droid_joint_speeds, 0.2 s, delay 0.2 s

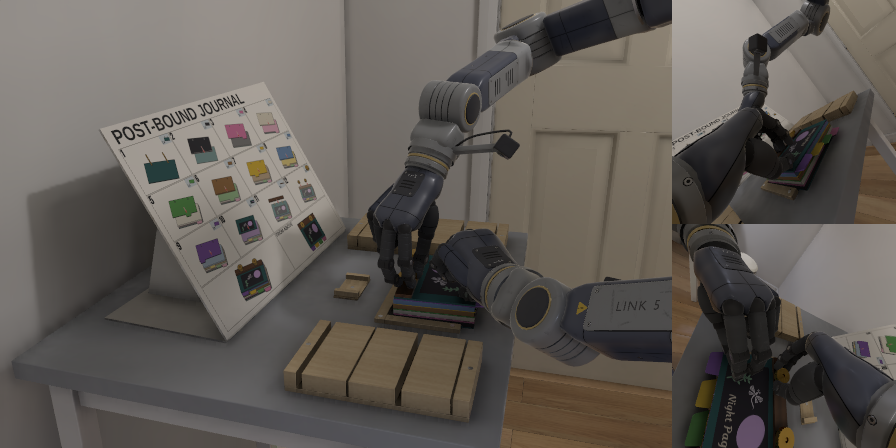R joints 27 68 -103 91 66 -41 4, 438 40 54, 0 0 -100, 39 92 0, 16, tips 14 30 124, 24 58 125, 7 64 125, -10 42 57, -22 41 51. L joints 92 48 -140 101 -5 23 34, 367 48 55, 39 -60 -70, -39 58 -72, 11, tips 15 -34 123, 23 -61 125, 6 -60 125, -10 -40 66, -21 -39 60. Torso joints 601. Base. Camera 281 813 414, 30 -89 -34, -95 -31 -3

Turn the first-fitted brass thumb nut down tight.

[-0.08, -0.49, 0.24, 0.32, -1.59, -0.91, 2.01, 1.00, 0.000, 0.000, 0.000, 0.000, 0.000, 0.000, 0.000, 0.000, 0.000, 0.000, 0.000, 0.000, 0.000, 0.000, 0.000, 0.00, 0.00, 0.00, 0.00, 0.00, 0.00, 0.00, 0.63, 0.000, 0.000, 0.000, 0.000, 0.000, 0.000, 0.000, 0.000, 0.000, 0.000, 0.000, 0.000, 0.000, 0.000, 0.000, 0.000, 0.000, 0.000, 0.00]
